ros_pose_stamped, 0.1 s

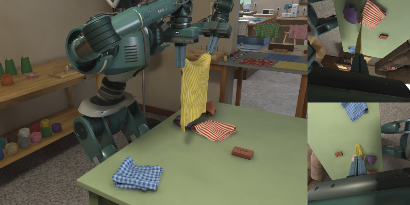R 380 -114 1131, 0 2 -100, -100 0 0, 2. L 379 136 1131, -1 -57 -82, 100 -3 1, 2. Base. Camera 849 -977 1362, -52 78 -35, 83 55 -2
right_pose: {position: {x: 0.3801, y: -0.1140, z: 1.1315}, orientation: {x: -0.708, y: 0.706, z: 0.006, w: 0.006}}
right_gripper: {position: 0.0019}
left_pose: {position: {x: 0.3792, y: 0.1358, z: 1.1306}, orientation: {x: 0.685, y: 0.664, z: -0.211, w: 0.212}}
left_gripper: {position: 0.0018}
base: {forward: 0.0000, left: 0.0000, turn_left: 0.000}

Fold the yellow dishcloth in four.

right_pose: {position: {x: 0.3765, y: -0.1177, z: 1.1314}, orientation: {x: -0.709, y: 0.705, z: 0.006, w: 0.006}}
right_gripper: {position: 0.0000}
left_pose: {position: {x: 0.3782, y: 0.1375, z: 1.1397}, orientation: {x: 0.685, y: 0.664, z: -0.212, w: 0.212}}
left_gripper: {position: 0.0001}
base: {forward: 0.0000, left: -0.0002, turn_left: 0.000}
